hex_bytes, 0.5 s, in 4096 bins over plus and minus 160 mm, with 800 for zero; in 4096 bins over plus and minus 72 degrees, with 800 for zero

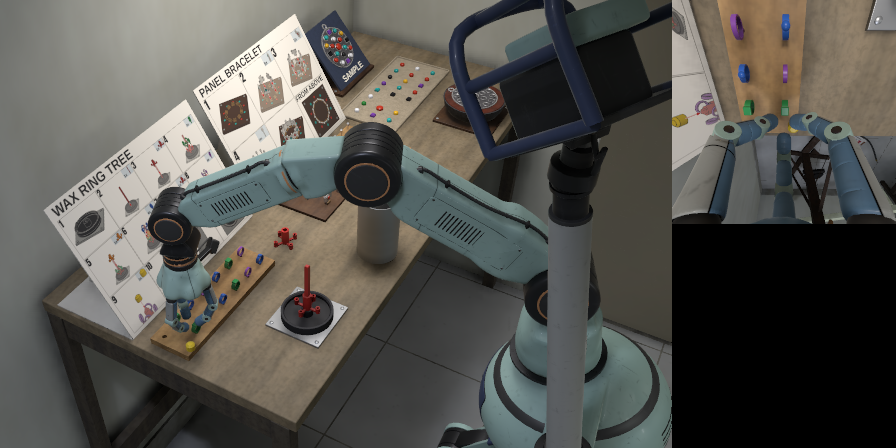R -262 1121 1031, 0 100 0, 52 0 -86, 16, tips 0 -16 147, 14 8 146, -14 8 146. Base. Camera 1186, 1 65 76, 100 -1 0

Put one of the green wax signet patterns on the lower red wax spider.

8607E19097BB7897FDE15800800800800800800800800800800800800
